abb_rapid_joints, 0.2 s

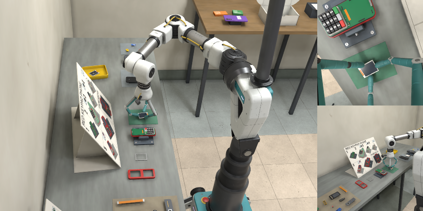R joints 97 65 -100 117 -93 83 -72, 430 -245 -7, 0 -1 -100, 56 -83 0, 34, tips 0 -24 166, 19 10 167, -21 14 167. Torso joints 295. Camera 666 1150 1266, -17 -75 -64, -98 16 7
MoveAbsJ [96.7,64.8,-99.7,116.6,-93.2,83.1,-71.8], vmax, fine, tool0;
g_MoveTo 34.2;
Set_thumb [0.0,-23.7,166.5];
Set_index [18.7,10.4,166.6];
Set_middle [-21.1,14.0,167.5];
Set_torso [294.8];

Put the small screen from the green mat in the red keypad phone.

MoveAbsJ [98.0,64.9,-98.7,116.9,-91.8,84.8,-71.8], vmax, fine, tool0;
g_MoveTo 19.2;
Set_thumb [0.0,-17.7,164.5];
Set_index [14.7,8.3,164.8];
Set_middle [-14.9,8.5,164.5];
